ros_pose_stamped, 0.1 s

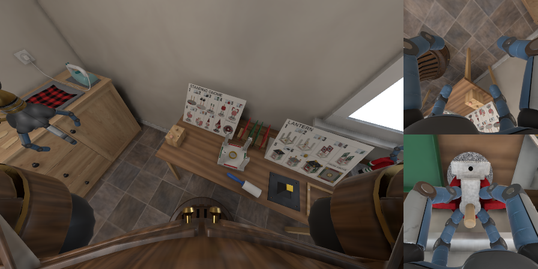R 350 -1029 206, -7 3 -100, 93 36 -5, 46, tips 0 -36 179, 34 1 179, 1 30 178, -32 -1 178. L 440 648 343, 0 0 -100, 45 89 0, 130, tips 0 75 179, 74 0 179, 0 -74 179, -75 0 179. Base. Head 0 57. Camera 103 0 867, 54 0 -84, 0 -100 0
right_pose: {position: {x: 0.3502, y: -1.0293, z: 0.2057}, orientation: {x: -0.565, y: -0.824, z: 0.005, w: 0.037}}
right_gripper: {position: 0.0461}
right_thumb: {thumb_x: 0.0000, thumb_y: -0.0362, thumb_z: 0.1789}
right_index: {index_x: 0.0338, index_y: 0.0006, index_z: 0.1793}
right_middle: {middle_x: 0.0005, middle_y: 0.0295, middle_z: 0.1781}
right_ring: {ring_x: -0.0320, ring_y: -0.0014, ring_z: 0.1778}
left_pose: {position: {x: 0.4401, y: 0.6475, z: 0.3428}, orientation: {x: 0.232, y: 0.973, z: 0.000, w: 0.001}}
left_gripper: {position: 0.1296}
left_thumb: {thumb_x: 0.0000, thumb_y: 0.0749, thumb_z: 0.1790}
left_index: {index_x: 0.0744, index_y: 0.0000, index_z: 0.1790}
left_middle: {middle_x: 0.0000, middle_y: -0.0744, middle_z: 0.1790}
left_ring: {ring_x: -0.0745, ring_y: 0.0000, ring_z: 0.1789}
base: {forward: 0.0000, left: 0.0000, turn_left: 0.000}
head: {pan: -0.001, tilt: 0.993}

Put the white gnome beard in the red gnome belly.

right_pose: {position: {x: 0.3492, y: -1.0289, z: 0.2028}, orientation: {x: -0.565, y: -0.824, z: 0.005, w: 0.040}}
right_gripper: {position: 0.0497}
right_thumb: {thumb_x: 0.0000, thumb_y: -0.0380, thumb_z: 0.1780}
right_index: {index_x: 0.0352, index_y: 0.0002, index_z: 0.1783}
right_middle: {middle_x: 0.0006, middle_y: 0.0322, middle_z: 0.1780}
right_ring: {ring_x: -0.0347, ring_y: -0.0005, ring_z: 0.1778}
left_pose: {position: {x: 0.4400, y: 0.6475, z: 0.3430}, orientation: {x: 0.232, y: 0.973, z: 0.000, w: 0.001}}
left_gripper: {position: 0.1304}
left_thumb: {thumb_x: 0.0000, thumb_y: 0.0751, thumb_z: 0.1783}
left_index: {index_x: 0.0747, index_y: 0.0000, index_z: 0.1790}
left_middle: {middle_x: 0.0000, middle_y: -0.0747, middle_z: 0.1791}
left_ring: {ring_x: -0.0751, ring_y: 0.0000, ring_z: 0.1787}
base: {forward: 0.0000, left: -0.0001, turn_left: 0.000}
